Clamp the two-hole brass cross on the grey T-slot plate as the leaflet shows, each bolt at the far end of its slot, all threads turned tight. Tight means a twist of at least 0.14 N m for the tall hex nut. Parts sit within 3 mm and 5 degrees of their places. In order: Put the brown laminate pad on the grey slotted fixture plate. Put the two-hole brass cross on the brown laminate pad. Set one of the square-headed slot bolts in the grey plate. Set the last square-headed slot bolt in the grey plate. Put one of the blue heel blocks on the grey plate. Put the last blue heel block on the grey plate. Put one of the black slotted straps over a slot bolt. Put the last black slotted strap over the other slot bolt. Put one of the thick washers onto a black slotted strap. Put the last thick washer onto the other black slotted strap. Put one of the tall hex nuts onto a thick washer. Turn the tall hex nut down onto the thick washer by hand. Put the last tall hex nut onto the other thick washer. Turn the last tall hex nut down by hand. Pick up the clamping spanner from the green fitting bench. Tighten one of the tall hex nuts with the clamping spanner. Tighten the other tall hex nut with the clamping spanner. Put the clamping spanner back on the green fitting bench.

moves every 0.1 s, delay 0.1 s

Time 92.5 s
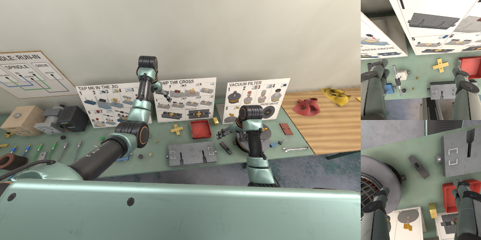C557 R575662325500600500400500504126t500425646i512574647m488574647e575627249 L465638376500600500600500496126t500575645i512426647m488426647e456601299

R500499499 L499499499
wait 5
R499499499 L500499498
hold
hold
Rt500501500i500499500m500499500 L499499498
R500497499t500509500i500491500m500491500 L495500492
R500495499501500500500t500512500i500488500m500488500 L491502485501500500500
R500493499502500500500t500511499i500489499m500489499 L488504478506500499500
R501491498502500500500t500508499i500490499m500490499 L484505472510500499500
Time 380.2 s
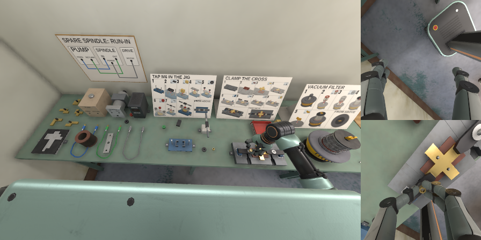C557 R601667307500600500568500427008t500487646i512511646m488514647e613609229 L418694251500600500574500433126t500575645i512426647m488426647e396592189

Rm500502500
hold
Rm500499500
R499500500500495500500m500499500
R499500500500485500500
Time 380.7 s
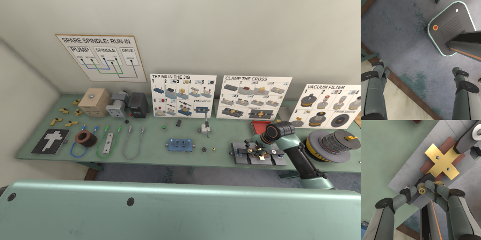C557 R601667307500600500568500427016t500483645i512516646m488517647e613609229 L418694251500600500574500433126t500575645i512426647m488426647e396592189

R500499499500472500500
R500499498501458500500
R499499498501450500500
R499499498500446500500
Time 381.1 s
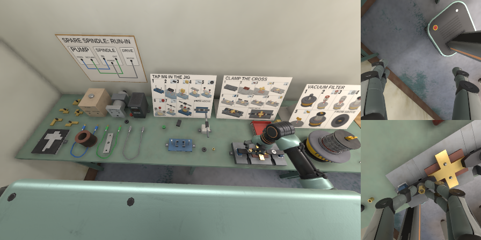C557 R601667307500600500592500460016t500483645i512516646m488516647e613608229 L418694251500600500574500433126t500575645i512426647m488426647e396592188

R500500498500446500500
R500500498500448500500
R500499498500447500500
R501499499500447500500
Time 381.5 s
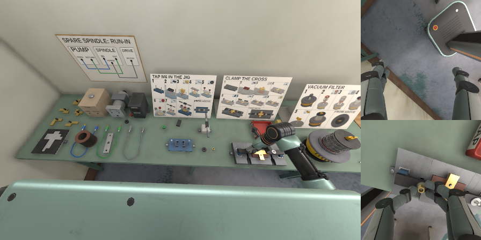C557 R601667306500600500592500539016t500483645i512516646m488516647e614608228 L418694251500600500574500433126t500575645i512426647m488426647e396592189

R501499499500447500500
R501499499500447500500
R501500500500447500500
R502500500500448500500
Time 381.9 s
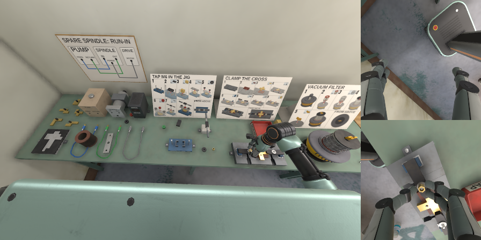C557 R601667306500600500534500594016t500483645i512516646m488516647e614607228 L418694251500600500574500433126t500575645i512426647m488426647e396592189

R501499500500447500500
R501499500500446500500
R501499500500446500500
R501499500500446500500
